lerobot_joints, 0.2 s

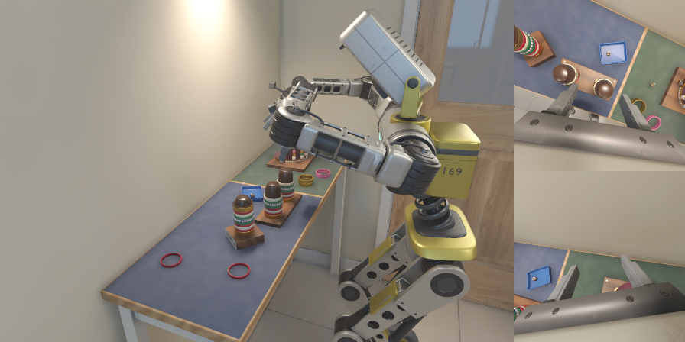R joints 114 76 -106 101 -94 55 15, 540 -380 195, 66 13 -74, 21 -98 1, 76. L joints 107 5 -87 97 90 -93 -88, 400 -62 200, 30 0 -95, -1 -100 0, 76. Torso joints 335. Base. Camera 190 1043 640, 24 -88 -41, -97 -25 -3
{"right_j1.pos": 113.7, "right_j2.pos": 76.2, "right_j3.pos": -106.2, "right_j4.pos": 100.9, "right_j5.pos": -93.6, "right_j6.pos": 54.9, "right_j7.pos": 15.1, "right_grip.pos": 69, "left_j1.pos": 107.4, "left_j2.pos": 4.7, "left_j3.pos": -86.5, "left_j4.pos": 97.1, "left_j5.pos": 90.1, "left_j6.pos": -93.3, "left_j7.pos": -88.1, "left_grip.pos": 70, "t1.pos": 335.2, "forward.pos": 0.0, "left.pos": 0.0, "turn_left.pos": 0.0}

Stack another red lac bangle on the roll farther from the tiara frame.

{"right_j1.pos": 113.7, "right_j2.pos": 76.1, "right_j3.pos": -106.2, "right_j4.pos": 100.9, "right_j5.pos": -93.7, "right_j6.pos": 54.9, "right_j7.pos": 15.2, "right_grip.pos": 69, "left_j1.pos": 108.0, "left_j2.pos": 11.2, "left_j3.pos": -85.9, "left_j4.pos": 99.8, "left_j5.pos": 89.4, "left_j6.pos": -94.0, "left_j7.pos": -92.0, "left_grip.pos": 70, "t1.pos": 335.1, "forward.pos": -0.2, "left.pos": 0.0, "turn_left.pos": 0.0}
